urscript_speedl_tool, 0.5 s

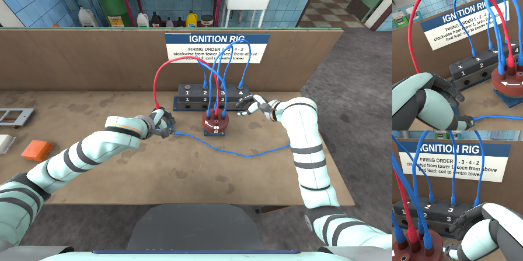R 161 442 376, -66 74 13, 17 -2 99, 18, tips 14 24 104, 20 56 106, 3 54 104. L -83 439 298, 44 89 11, 9 8 -99, 26, tips 13 -20 105, 18 -59 106, 3 -59 106. Base. Head 0 52. Camera 586, 0 84 54, 100 0 0

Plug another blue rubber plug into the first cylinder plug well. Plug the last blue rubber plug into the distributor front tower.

speedl(in_tool([-0.069, -0.028, -0.157, -0.06, -0.63, -0.30]), a=5) # right
rq_move(170) # right
set_thumb([-0.001, -0.005, 0.002]) # right
set_index([-0.003, 0.003, 0.000]) # right
set_middle([0.000, 0.005, 0.002]) # right
speedl(in_tool([-0.019, 0.016, 0.071, 0.05, -0.67, 0.13]), a=5) # left
rq_move(172) # left
set_thumb([0.000, 0.000, 0.000]) # left
set_index([0.000, 0.000, 0.000]) # left
set_middle([0.000, 0.000, 0.000]) # left
set_base([0.000, 0.000, 0.000])
set_head([0.00, 0.00])
